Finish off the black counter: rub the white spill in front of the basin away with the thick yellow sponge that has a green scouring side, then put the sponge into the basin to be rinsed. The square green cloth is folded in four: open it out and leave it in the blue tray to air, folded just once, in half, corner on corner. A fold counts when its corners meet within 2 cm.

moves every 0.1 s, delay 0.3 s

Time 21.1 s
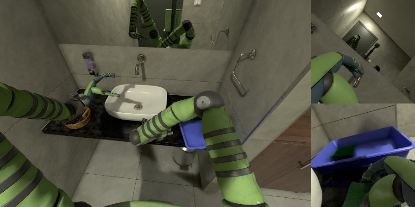C543 R510674381507571570599500490068t515499645i523582644m506582644e550573332 L449597392591512539534528410118t515527641i523390644m506390644e411532284

R496433496500494500500e518462474
R493446506499488500500
R491464516499483499500
R489482524499478499500
R489492528499477499500
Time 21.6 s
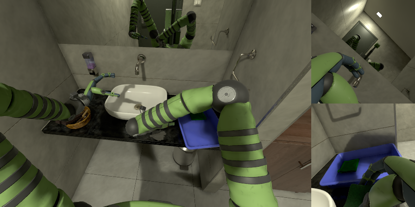C543 R509646378504571570600500495067t515499645i523581644m506582644e558557322 L448597392591512539534529411118t515527641i523390644m506390644e411532284

R489497529499476499500
R489498529499476499500
R488499529499476500500
R488499530499476500500
R488499530499476500500
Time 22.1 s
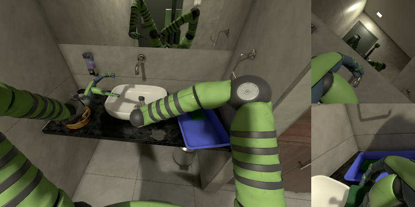C543 R502639389483573566597498526067t515499645i523581644m506582644e566554319 L448597392591512539534528411118t515527641i523390644m506390644e411532284

R488499530499477500500
R488499530499477500500e519510506
R488499531499476500500e519512507
R488499531499476499500e518514508
R487499531499476500500
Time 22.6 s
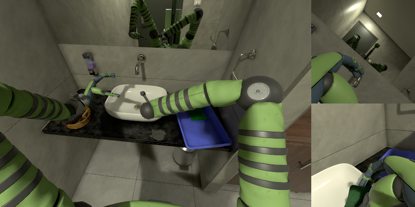C543 R495639401462574555581499558067t515499645i523581644m506582644e573556321 L448597392591512539534528411118t515527641i523390644m506390644e411532284

R486499531499476500500
R486501533499477500500
R484511535499478500500
R481525538499480500500
R480540536499486501500
